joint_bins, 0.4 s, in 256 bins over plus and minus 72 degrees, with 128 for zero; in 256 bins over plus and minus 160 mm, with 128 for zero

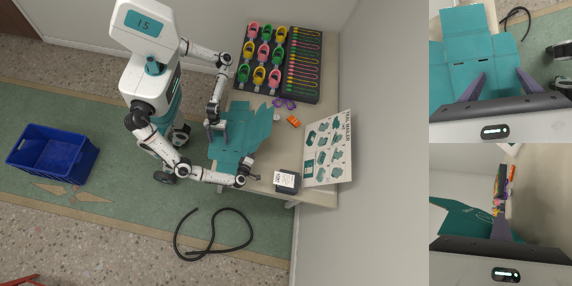R joints 48 22 -44 40 131 -70 -7, 613 -70 898, 20 97 -15, -10 -14 -99, 0. L joints 68 16 -99 105 50 -66 6, 397 -61 801, 24 -28 -93, -97 -2 -25, 88. Torso joints 385. Base. Camera 491 -687 2159, -8 41 -91, 97 24 2

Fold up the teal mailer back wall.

129 126 127 122 124 121 116 0 127 130 138 110 167 133 99 175 128 128 128 128
